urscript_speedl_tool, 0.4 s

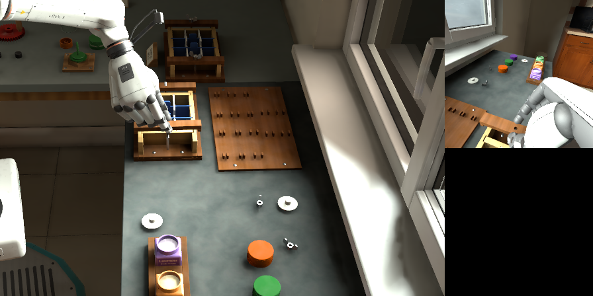R -82 1033 1283, 46 89 5, 10 0 -100, 7, tips 21 46 176, 22 85 178, 9 64 89, -14 61 80, -31 60 72. Base. Camera 1131, 4 65 76, 100 -5 0

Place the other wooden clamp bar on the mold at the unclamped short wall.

speedl(in_tool([-0.005, 0.004, 0.013, 0.03, -0.03, 0.02]), a=5)
rq_move(255)
set_thumb([0.000, 0.000, 0.000])
set_index([0.000, 0.000, 0.000])
set_middle([0.000, 0.000, 0.000])
set_ring([0.000, 0.000, 0.000])
set_little([0.000, 0.000, 0.000])
set_base([0.000, 0.000, 0.000])
